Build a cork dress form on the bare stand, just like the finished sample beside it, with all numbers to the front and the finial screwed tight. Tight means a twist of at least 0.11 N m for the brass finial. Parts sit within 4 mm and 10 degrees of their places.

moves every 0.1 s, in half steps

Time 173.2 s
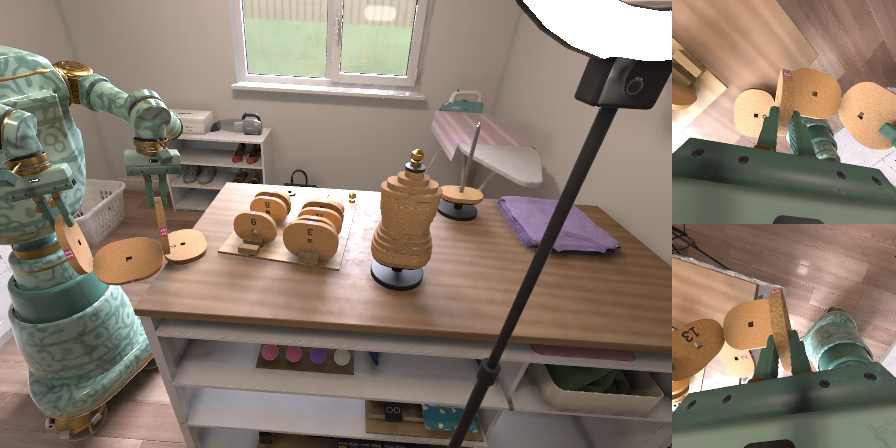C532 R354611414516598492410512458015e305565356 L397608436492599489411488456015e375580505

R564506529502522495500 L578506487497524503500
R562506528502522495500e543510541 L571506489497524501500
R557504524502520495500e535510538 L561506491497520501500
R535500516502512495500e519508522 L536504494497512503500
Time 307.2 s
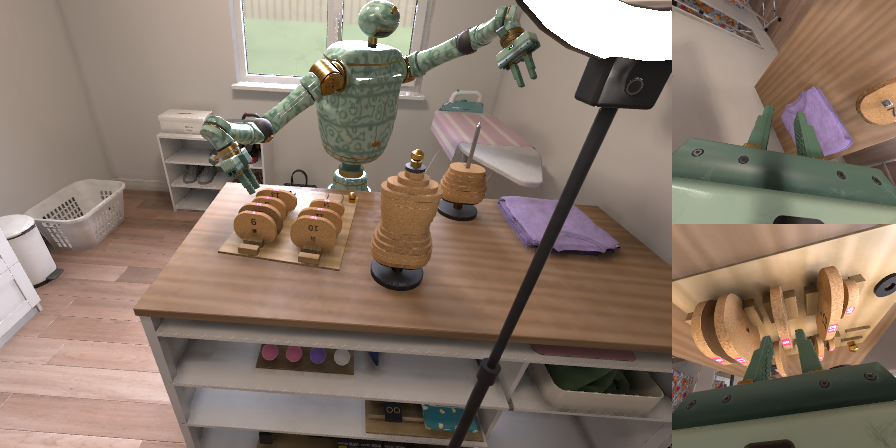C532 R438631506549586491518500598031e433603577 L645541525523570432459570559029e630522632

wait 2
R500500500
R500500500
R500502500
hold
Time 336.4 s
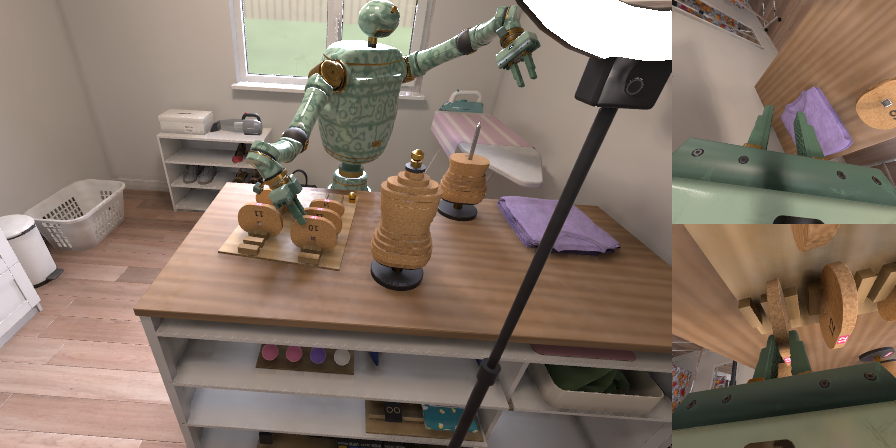C532 R481636467551586491519500598015e467599542 L645541525523570432459570559029e630522632

R499494502
R499474502
R503450503498500499500
R514426513493498501500
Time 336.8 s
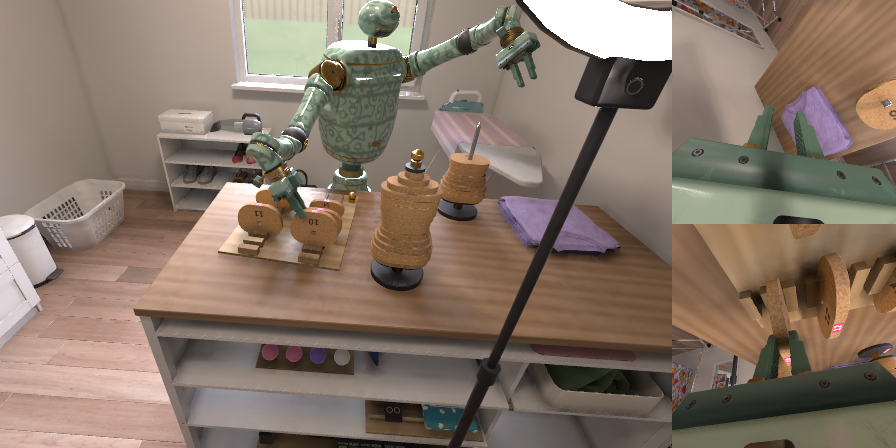C532 R482628467551585489519501598015e467599542 L645541525523570432459570559029e630522632

R527412523486498502500e493516515
R541408530479498502500e479518521
R555412534478496501500e467512524
R568422540475494502500e477516522
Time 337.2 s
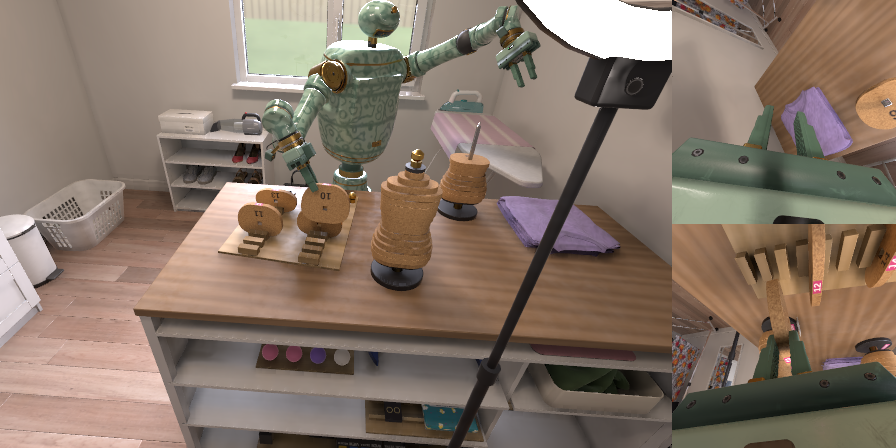C532 R491610473549584476517517597015e462602546 L645541525523570432459570559029e630522632

R577430544471494500500e498522519
R585440545470494499500e517528516
R590448543470494499500e530528512
R593458542470494499500e540530509
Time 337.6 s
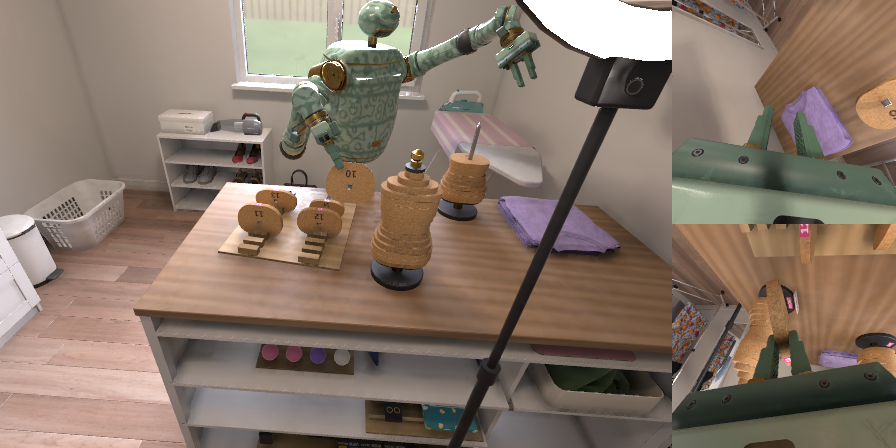C532 R509598482549577460514539591015e465608550 L645541525523570432459570559029e630522632

R595462543469494501500e547530508
R596464544469494501500e554528507
R596464544469492501500e559526505
R596462544469492501500e563522507
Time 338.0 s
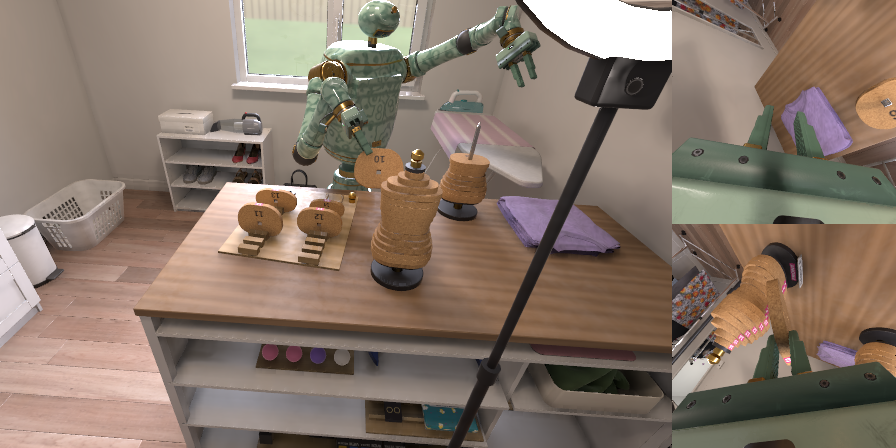C532 R530590491550567445509559580015e476614551 L645541525523570432459570559029e630522632

R596462544469494501500e565518508
R595462543467494500500e565516508
R596462546467494500500e565514508
R596462546470494499500e561508506
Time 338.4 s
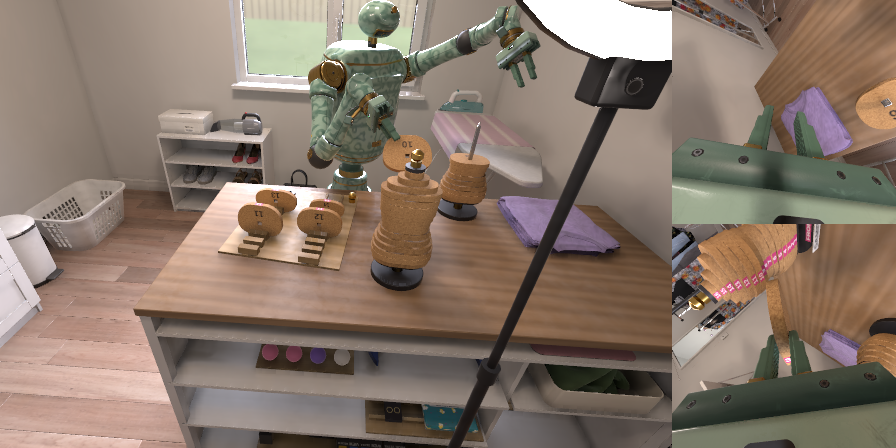C532 R550582501552553433505577564015e490617553 L645541525523570432459570559029e630522632

R596462546470492499500e557502504
R594462545469492501500
R593462547469494501500e557498506
R594464550469496501500e559496510
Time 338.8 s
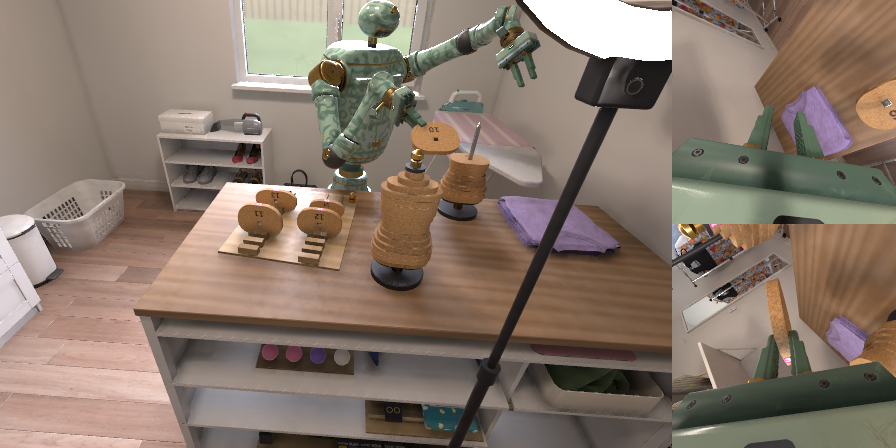C532 R571574511555537425502589545015e503616554 L645541525523570432459570559029e630522632

R592468553469496501500
R591472557471498502500
R587476560473500501500
R585480563475502502500
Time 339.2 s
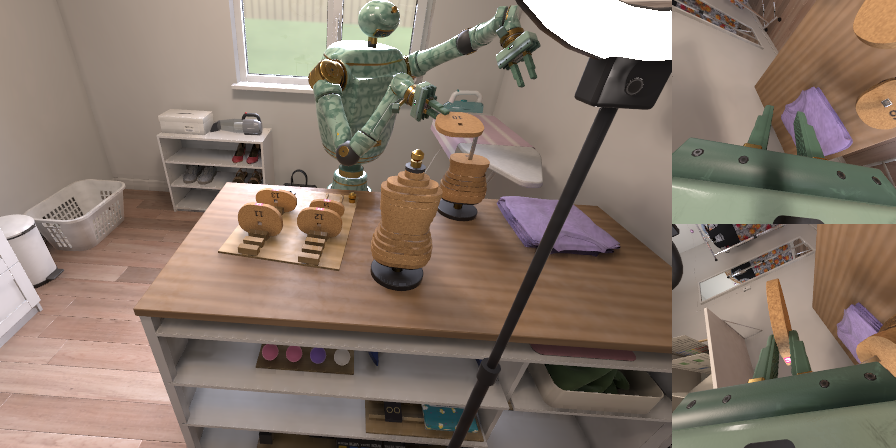C532 R590569523554521419500597525015e515614555 L645541525523570432459570559029e630522632

R583486569475504502500
R579490573478506501500
R576492574478508499500e565482530
R571498576480510500500e566482534
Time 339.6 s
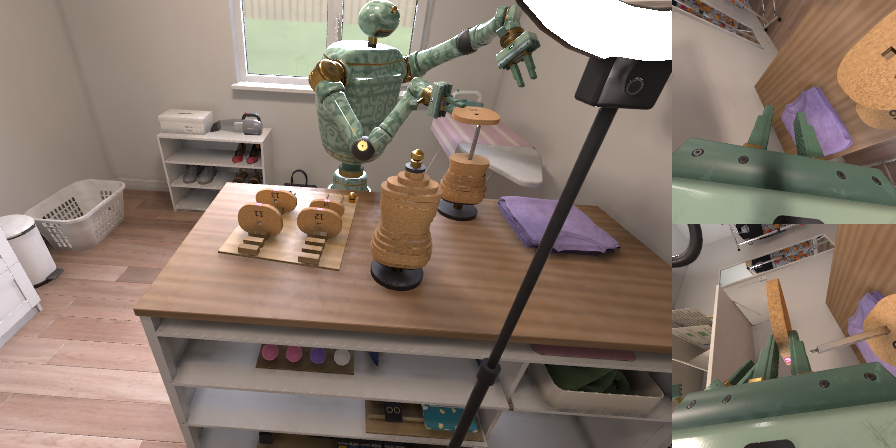C532 R607567539549507413501600509015e529611561 L645541525523570432459570559029e630522632

R563506573484512501500e560486543
R549518557488508501500
R533526539491504500500
R513520519496502500500
